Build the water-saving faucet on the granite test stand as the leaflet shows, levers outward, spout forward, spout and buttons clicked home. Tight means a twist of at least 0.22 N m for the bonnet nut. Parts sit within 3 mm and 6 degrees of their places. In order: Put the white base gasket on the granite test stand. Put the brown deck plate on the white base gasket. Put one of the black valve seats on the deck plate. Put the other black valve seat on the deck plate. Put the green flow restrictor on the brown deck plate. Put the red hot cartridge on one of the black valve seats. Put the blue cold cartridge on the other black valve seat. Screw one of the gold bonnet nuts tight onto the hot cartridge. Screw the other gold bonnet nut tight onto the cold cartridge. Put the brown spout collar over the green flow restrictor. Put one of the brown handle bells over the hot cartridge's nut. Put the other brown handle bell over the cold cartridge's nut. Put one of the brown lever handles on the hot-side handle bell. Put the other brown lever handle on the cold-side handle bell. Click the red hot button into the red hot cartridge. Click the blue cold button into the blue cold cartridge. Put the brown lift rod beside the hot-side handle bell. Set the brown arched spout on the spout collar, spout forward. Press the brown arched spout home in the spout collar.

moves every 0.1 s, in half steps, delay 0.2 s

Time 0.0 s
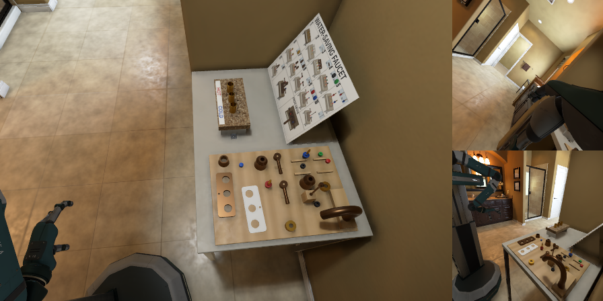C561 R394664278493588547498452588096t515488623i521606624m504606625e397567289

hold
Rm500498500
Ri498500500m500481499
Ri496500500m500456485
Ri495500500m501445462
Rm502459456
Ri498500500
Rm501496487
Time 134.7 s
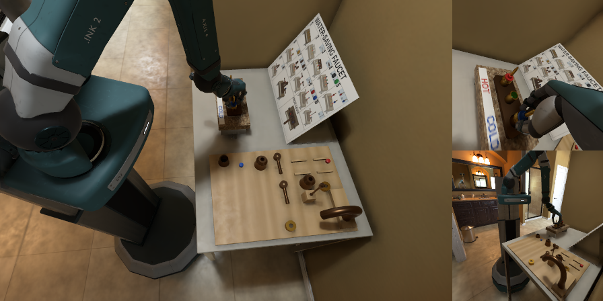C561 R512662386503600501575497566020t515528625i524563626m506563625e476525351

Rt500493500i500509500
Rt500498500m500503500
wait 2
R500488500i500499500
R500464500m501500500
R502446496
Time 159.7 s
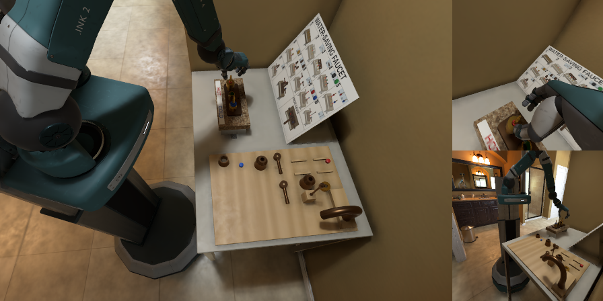C561 R511650410489597522588499548040t515520624i524575625m507575625e468521354

R573516418488506493500
R575520414488506493500
R576522410488506493500
R576522410488506493500
R576522410486506492500
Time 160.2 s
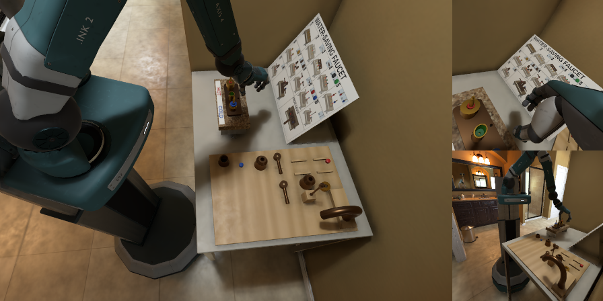C561 R529652390495599513590499544042t515518624i524575625m507575625e475521346

R576522410485504494500
R577522409485504494500
R577522409487504495500
R579522409487504495500
R576522410486502496500
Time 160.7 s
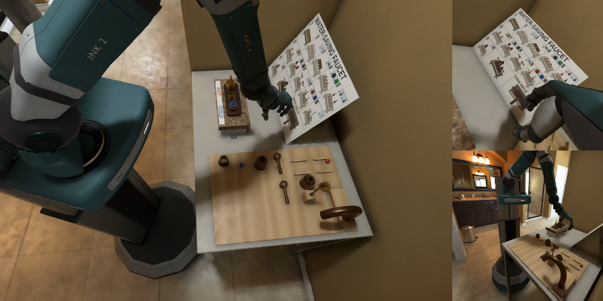C561 R548658367501600501592499540042t515518624i524575625m507575625e486526337

R576524410486502496500
R576522410486502496500
R577522409486500498500
R576522410486500498500
R576524410486498498500
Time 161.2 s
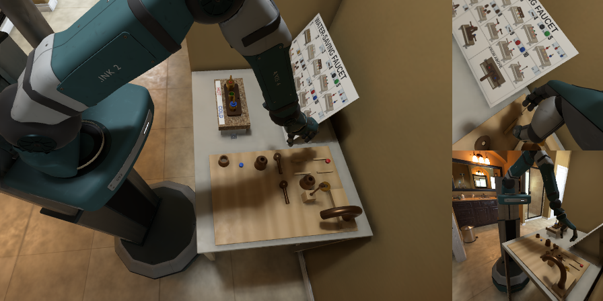C561 R570665343503599488592502538042t515518624i524575625m507575625e498537324

R574528411486498498500
R572534415487498499500
R563542427489498500500
R551546441490498498500
R531544461
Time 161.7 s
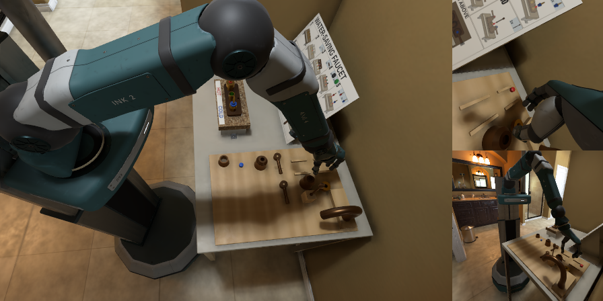C561 R587672323503597477592506539042t515518624i524575625m507575625e504548316

R515536480
R505520493
hold
hold
hold
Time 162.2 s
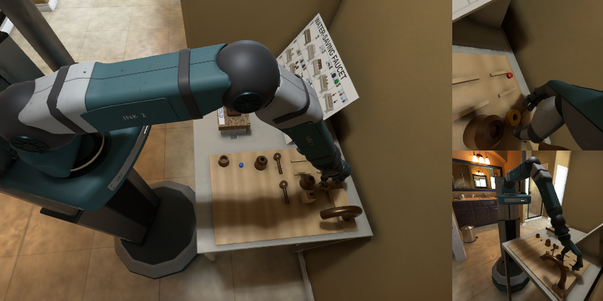C561 R593680316504596474592507540042t515518624i524575625m507575625e509560312

hold
R496514500
R494528500
R496532500
R500524500
R500514500
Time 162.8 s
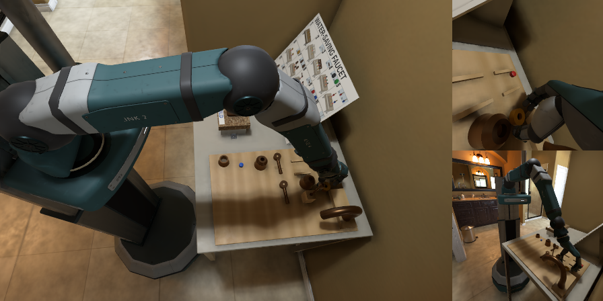C561 R592684316504596474592507540042t515518624i524575625m507575625e509562312

R500504500500498500500
hold
hold
R500500500500500500500t500505500i500496500m500495500
hold
Ri500496500m500495500
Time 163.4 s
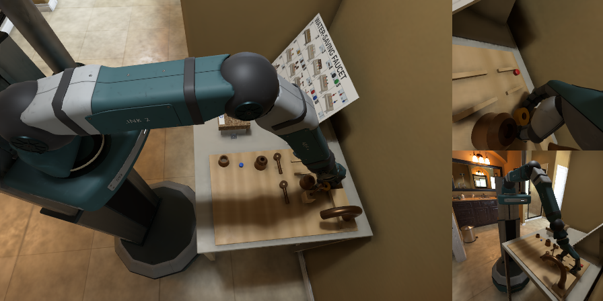C561 R592686316504596474591507540042t515518624i524575625m507575625e509565312

Rt500504500i500496500m500495500
Ri500496500m500495500
Rt500504500i500496500m500495500
Rt500499500i500496500m500500499
Rt500501500i500501500m500499500
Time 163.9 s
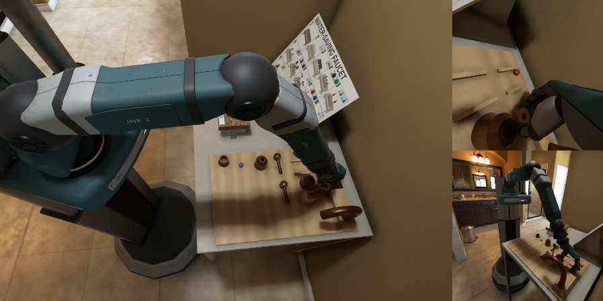C561 R592686316504596474591507540030t515523624i524569625m507568626e509565312

Rt500505499i500499500m500497499
Rt501510498i500498499m500495499
R500496500t501509498
R500476500i499497499
R497452501t500507499
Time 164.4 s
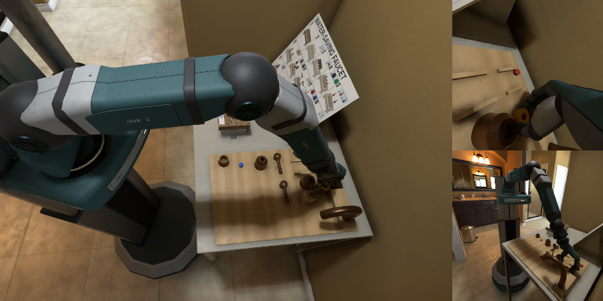C561 R592686316504596474591507540028t515524624i524567625m507567626e509565312

R490430509500498500500
R480422516
R470420526500496500500
R457426536499492502500t500509498i500496499m499494498
R445434549499490502500t500510498
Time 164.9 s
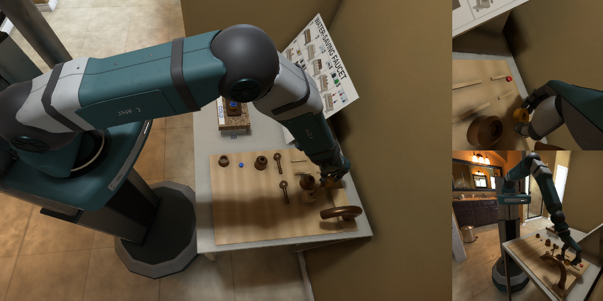C561 R590674317505596474591506541028t515524624i523567625m507567626e507553313

R435444557499488502500i500495499
R428456563500488500500m500494498
R422466567500486500500t500510498
R418472572499484502500i499496499
R417476576499482502500
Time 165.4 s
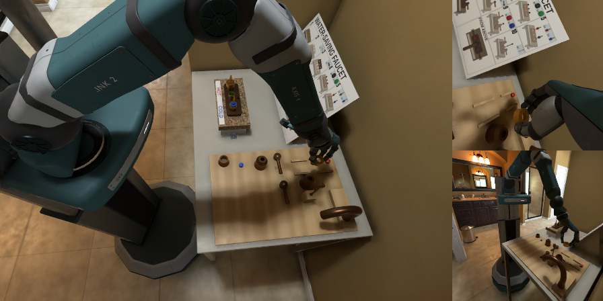C561 R576658330508596474587506549027t515525624i524566625m506567626e497533318

R417478576499482502500
R415478575501482503500
R415476575501480503500
R417476576500478500500
R417478576500478500500
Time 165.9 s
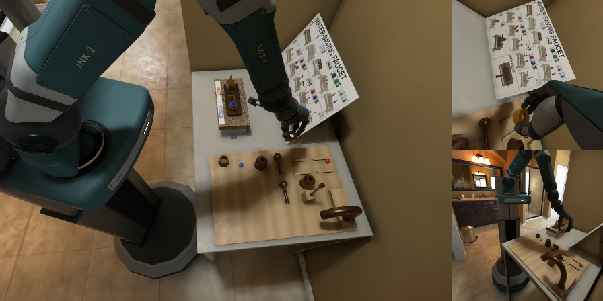C561 R555651348511596475578507562027t515525624i524566625m506567626e486522327

R414478577499478502500
R414478577501476503500
R414478577499476502500
R414482577500476500500
R414488577502476501500
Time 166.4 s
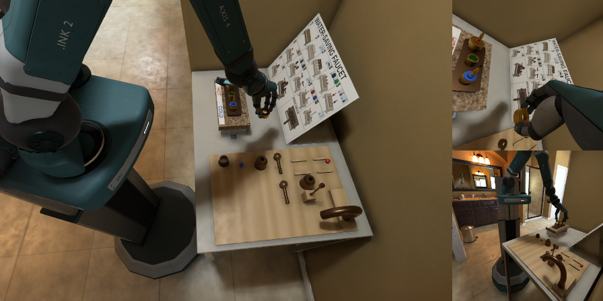C561 R533645367516596478564507576027t515525624i524566625m506567626e474513334

R423502570502476501500
R436514560499480502500
R457524541499486502500
R476526522
R490518509
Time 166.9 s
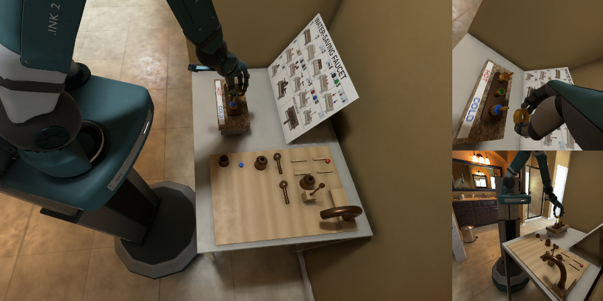C561 R514644384520596482547507588027t515525624i524566625m506567626e465511341

hold
R497502501
hold
R500500500500500500500
hold
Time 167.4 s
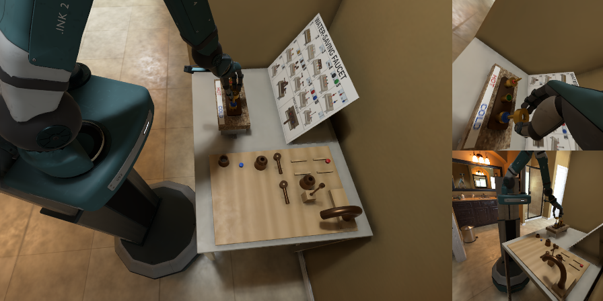C561 R511647386520596482545507589027t515525624i524566625m506567626e465513344

hold
hold
R499516502
R501534503
R501546503
R500548500
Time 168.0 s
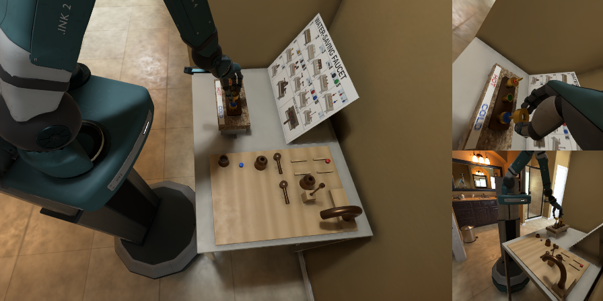C561 R511650387520596482545507589027t515525624i524566625m506567626e466514345

R498542499
R498532499
R500518500
hold
hold
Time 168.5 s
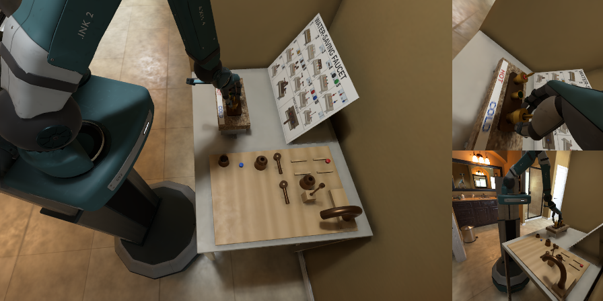C561 R511660387520596482545507589027t515525624i524566625m506567625e472522351

R505504498507512505500t500508499i500498500m500496499
R510506498511524509500t500503500i500499500m500498500
R512506496515530511500t500499500i500501500m500501500
R514506497515530511500t500497500i500503500m500504500
R514506497515530511500t500496500i500505500m500507500
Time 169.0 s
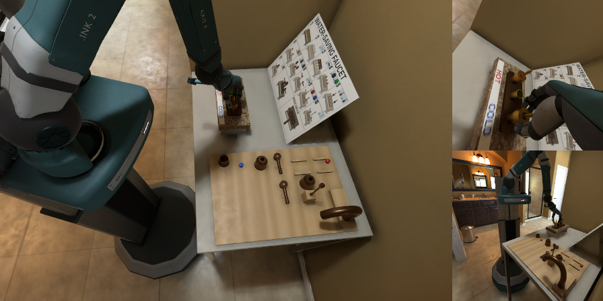C561 R512661386513598487556504583029t515523625i524567625m506566625e474523351

R514504497515530511500t500485499i500517500m500518500
R514504497515530511500t500481499i500518500m500519500
R511504500515526511500i500514500
R500504522510512506500t500495500
R490502544504496502500t500502500
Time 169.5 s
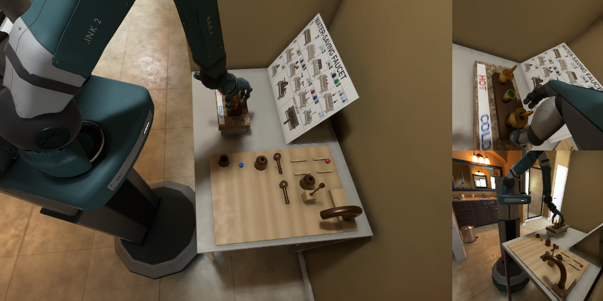C561 R515662386502600497574500567064t515506624i524584625m506585626e476525350

R500500552500492500500i500501500
R520500545
R538500529
R547498513501504498500t497507501
R542498492501506498500t492508501
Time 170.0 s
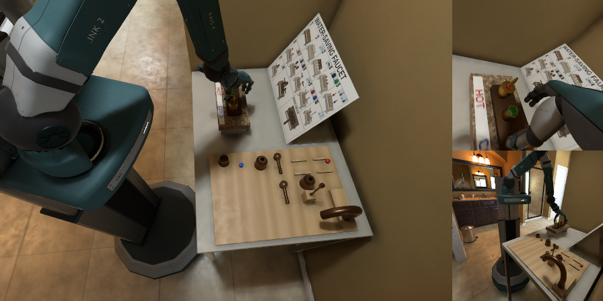C561 R516663396500600500574500567074t519500624i524588625m506588625e476527353

R532500470500508500500t490507501
R510502456500506500500t488502500
R485502457500504500500t489497499
R466502473498498499500t492493499
R456502492498494499500t496491499
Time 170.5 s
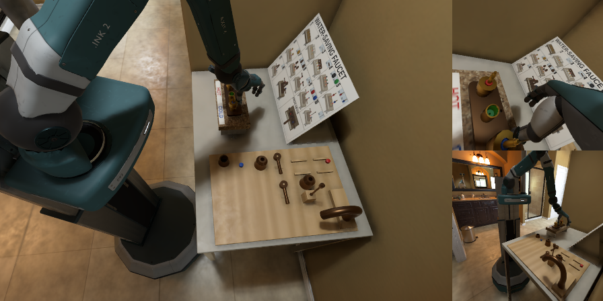C561 R524663390500600501579500562059t513514625i524588625m506588625e479528350

R458502513500492500500t501490499
R469502528500490500500t506492500
R490500539500492500500t509497501
R513498542t512502501
R534498532t511508501
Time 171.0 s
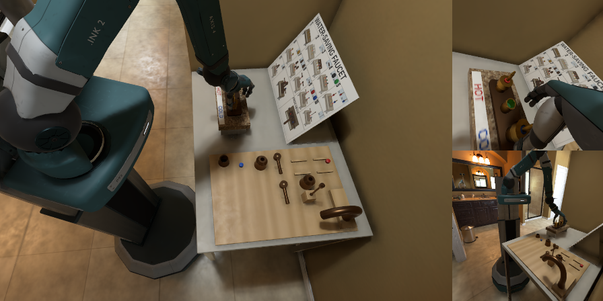C561 R515663392500600500574500567075t504498623i524588625m506588625e476527352

R546498515501504498500t504511500
R542500487500506500500t497510500
R529500467500508500500t494507500
R507502457500508500500t492501500
R485502457t490495500
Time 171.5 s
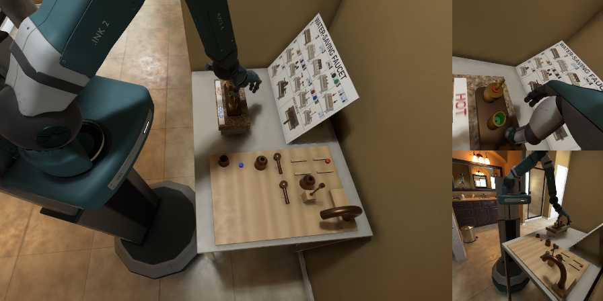C561 R524663396500600500577500564063t525510624i524588625m506588625e478529353

R465504470t491491500
R453504489498494499500t495487501
R453502513500490500500t501486501
R466502529500490500500t506489501
R490500539500492500500t510496501
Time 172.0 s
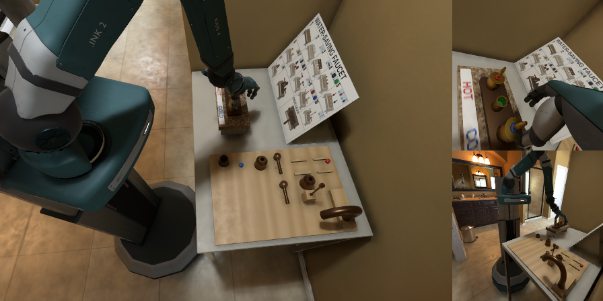C561 R519663389500600500577500564066t506507623i524588625m506588625e478527350

R514500540t510503501
R532498526t507507501
R544498510501504498500t502510501
R540500486501508498500t496511501
R531500467500508500500t494509501
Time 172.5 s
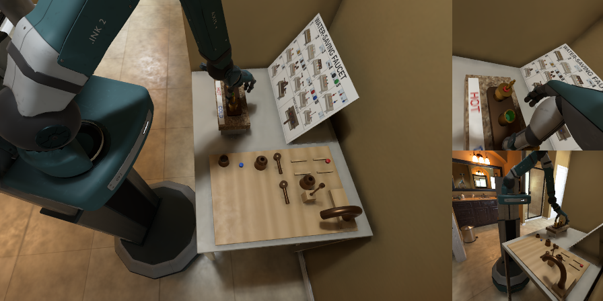C561 R519663397500600500574500567076t524497624i524588625m506588625e476528354

R510502456500506500500t489505500
R485504457500504500500t489497499
R464504472500498500500t487492499
R453504489498494499500t491486499
R453504513498490499500t498484500
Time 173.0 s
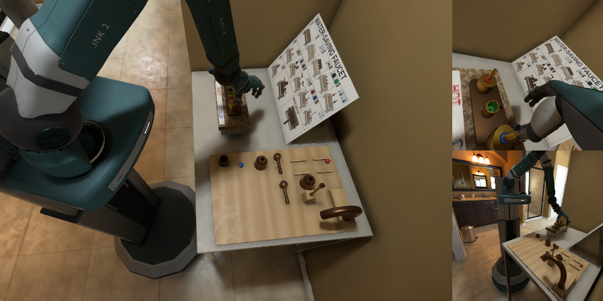C561 R524662390500600501579500561054t515519624i524588625m506588625e479528350

R466502529500490500500t504487500
R490500539500492500500t509494501
R514498540t512500502
R533498531t512506502
R546498515503504499500t506510501
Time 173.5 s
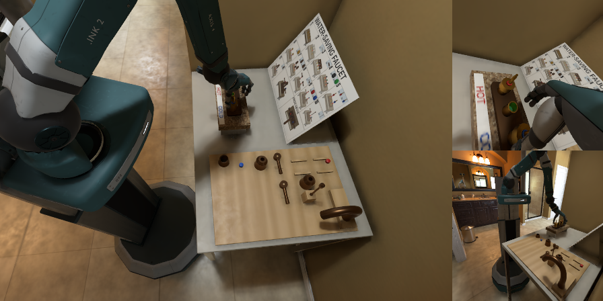C561 R515663394500600499574501568079t509494623i524588625m506588625e476527353

R543500490501508498500t499513501
R531500467500508500500t495511501
R510502456500506500500t487507500
R488502456500504500500t486499500
R467504471498498499500t487493500
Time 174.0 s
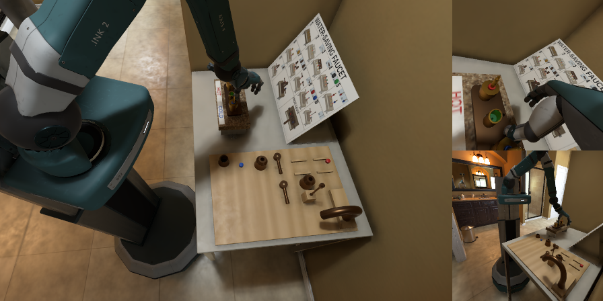C561 R525662394500600500578500563061t527512624i524588625m506588625e478529352

R453504489498494499500t492488500
R453502513500490500500t498486500
R465502531500490500500t504488500
R489500541500492500500
R514498540t512501501
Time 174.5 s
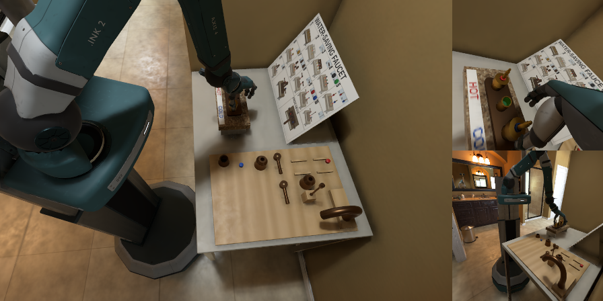C561 R517663391500600500576500565071t503502623i524588625m506588625e477527351

R533498531t510506501
R546498515501504498500t504510501
R541500489501508498500t497511500
R529500467500508500500t494508500
R510500456500506500500t487505500
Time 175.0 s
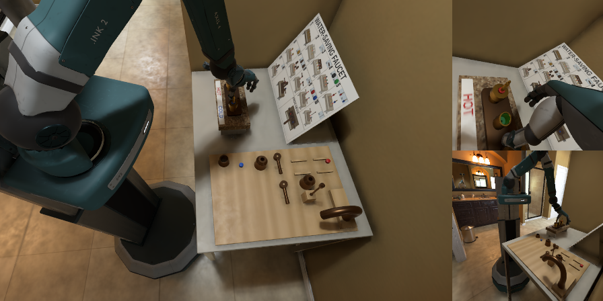C561 R521663398500600500575500566072t527501624i524588625m506588625e477528354

R486504455500504500500t489496500
R463504463500500500500t489491500
R450502475498494499500t494488500
R454502485495488496500t499486500
R470502494494484493500t504487500
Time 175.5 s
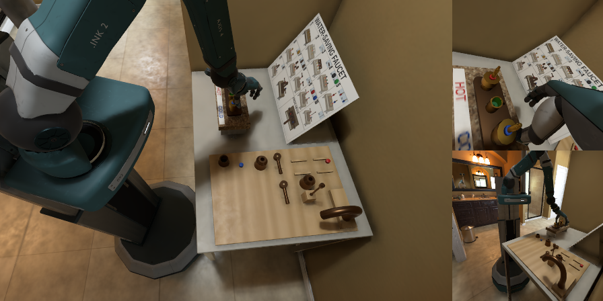C561 R521662389500600501578499562056t509517623i524588625m506588625e479527350

R484500498492482492500t505496500
R488500497492484494500t504501501
R490500498495488496500t503503501
hold
hold
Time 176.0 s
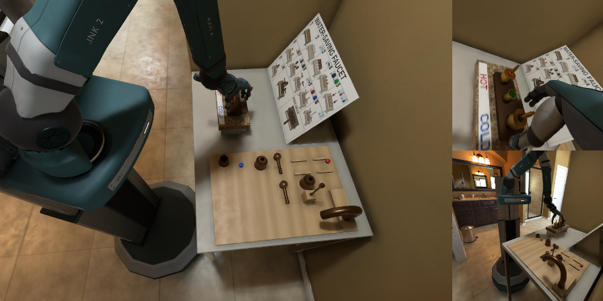C561 R515663387506600495569500572070t514503624i524588625m506588625e476525351

hold
hold
R494498500497494497500
R487498499494486493500
R486500498492482492500
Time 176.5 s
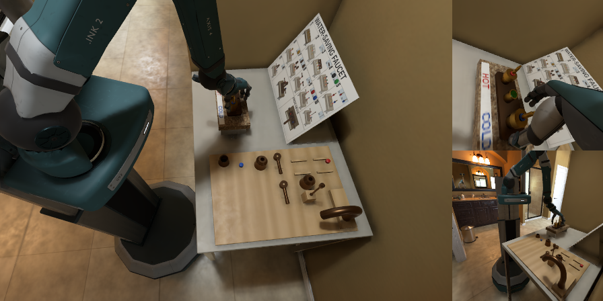C561 R514663387507600494568499573068t515505625i524588625m506588625e476525351

R486500498492482492500
R490500498
R496500498499496497500
hold
R500500500
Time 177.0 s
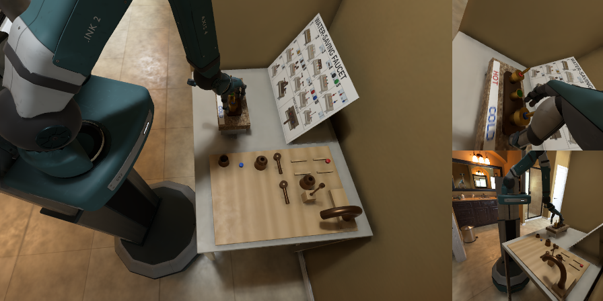C561 R512663386514599490559500581068t515505625i524588625m506588625e475525352

Rt500504500i500495500m500495500
R499500502497494497500
R497500501496490494500i500495500m500495500
R497500501495486491500t500504500i500495500m500495500
R498500499495486491500i500495500m500495500
R498500499494488493500t500504500i500495500m500495500
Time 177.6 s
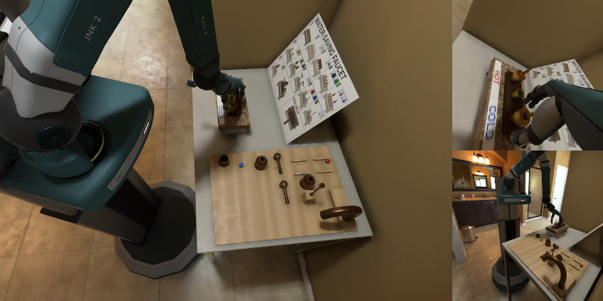C561 R512663387516598490555500583060t515508625i524583625m506584625e475525352

R498500499496492494500t500504500i500495500m500495500
Rt500504500i500495500m500495500
Rt500504500i500495500m500495500
R500500500500500500500t500504500i500495500m500495500
Rt500505500i500495500m500495500
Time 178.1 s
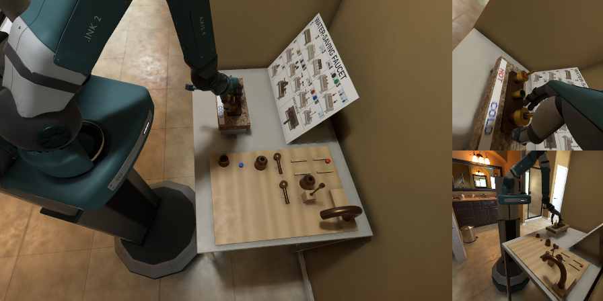C561 R511663387523597488548500588047t515514625i524576625m506576625e474525352

Rt500505500i500495500m500495500
Rt500505500i500495500m500495500
Rt500505500i500495500m500495500
Rt500505500i500495500m500495500
Rt500506500i500499500m500499500
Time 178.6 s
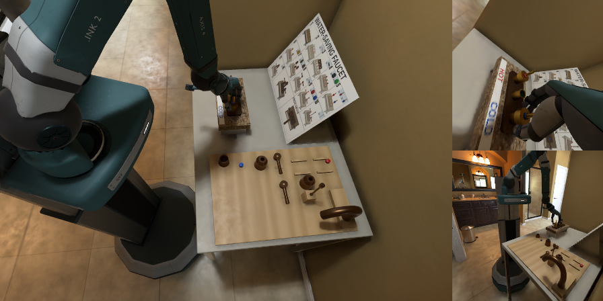C561 R511663387523597488548500588033t515520625i524568625m506568625e474525353

Rt501507499i499496499m500497499
Rt502521494i498490497m500490496
Rt503532488i498483494m499484492
Rt503535486i498481493m499482492
Rt503535486i497480493m499481492
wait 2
Rt503535486m500483492
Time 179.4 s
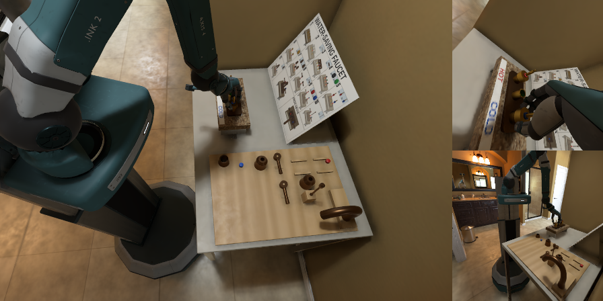C561 R511663387523597488548500588024t515525624i524565625m505564625e474525352

R500498500502506505500
R503498499505514509500
R503498499508520512500
R503498499510524513500
R503498497512526514500
R503498497512526514500
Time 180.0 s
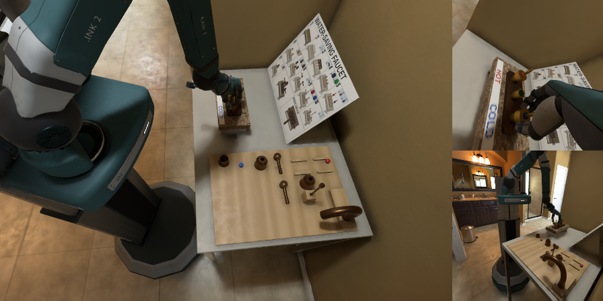C561 R511663387517598489555500583024t514525624i524564625m505564625e475525352

R503498497512526514500
R503498497512526514500t509535486m500482492
R504498495512526512500
R504500495512526512500
R502500494513526510500t512535486
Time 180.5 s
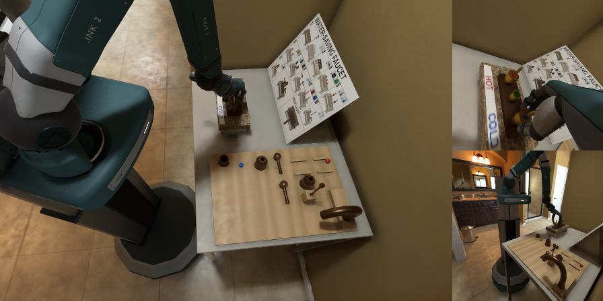C561 R511663387503600498572500569023t509526624i525563625m505565625e475525351

R502500494515526511500
R502500494515526511500t514535486
R502500494516526509500
R502500494516526509500t516535485
R500500494516524509500
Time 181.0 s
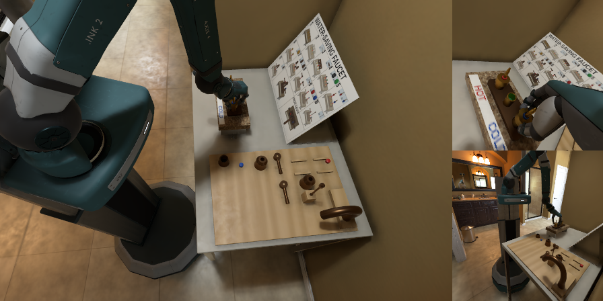C561 R512663387494599512587500549023t508526624i525563625m506565625e477525350

R502500494513518505500
R502500494509514504500t517535486i496481493m500480491
hold
hold
Rt518535486i496480492
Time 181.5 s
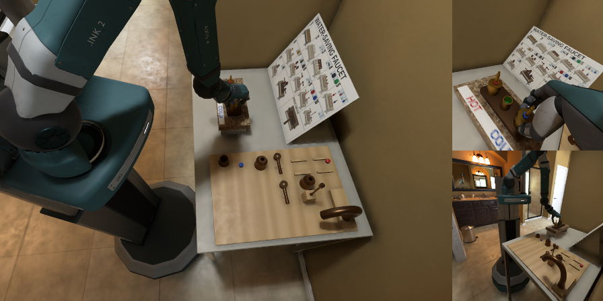C561 R512663386492597524594500535023t508526623i525564626m507566625e478526350

hold
R499500502500500500500
Rt518536485m497480491
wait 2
Rt514532488i496483493m498482492
R500500500t508514497i498493498m499492497
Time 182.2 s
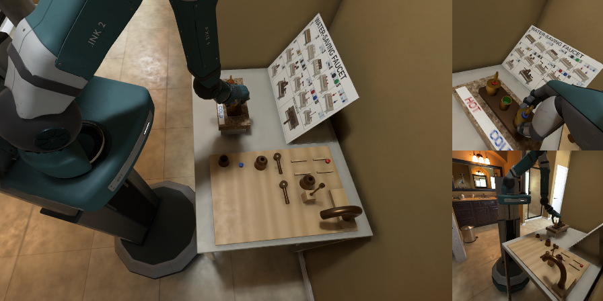C561 R512663386491597524594500535024t510526624i525564626m508566625e478526350

Rt500499500i500501500m500501500
Rt500497500i501503500m500503500
Rt501496500i500504500m501504500
Rt503490500i500513500m500511500
Rt504492500i499510499
R501500498t504496500i499507499m499505499
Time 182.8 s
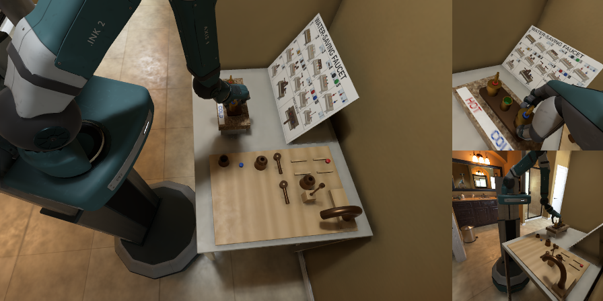C561 R512663386491597524594500535032t510522624i525568626m508570626e478526350

Rt503501501i499501500
Rm499499500
hold
hold
hold
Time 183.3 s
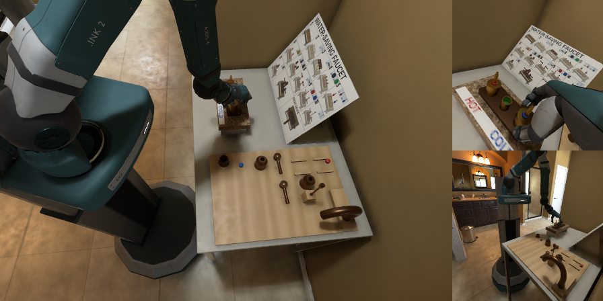C561 R512663386491597524594500535045t515517625i524576626m507577625e478526350

hold
R500482500t500501500i500499500m500499500
R500464500
R499452497m500499500
R499450497
R500458500
R500470500
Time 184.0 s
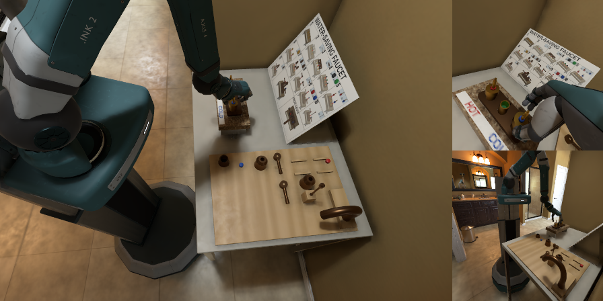C561 R512657386492597524594499535043t515518625i524576626m506576625e475521347

R500484500
hold
hold
hold
R500496500
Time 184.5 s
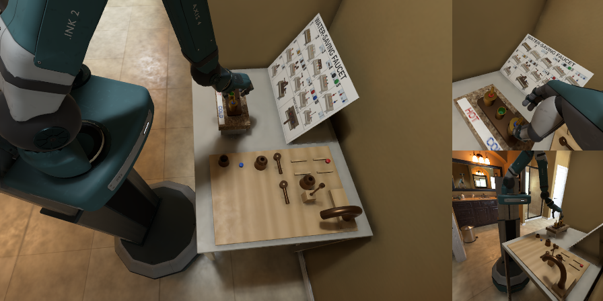C561 R512650386492597524594500535043t515518625i524576626m506576625e471516344

R500484500e500484500
R500466500e500466500
R500450500e498452499
R500444500e493448495
R500450500e495452496
R500458500e500458500
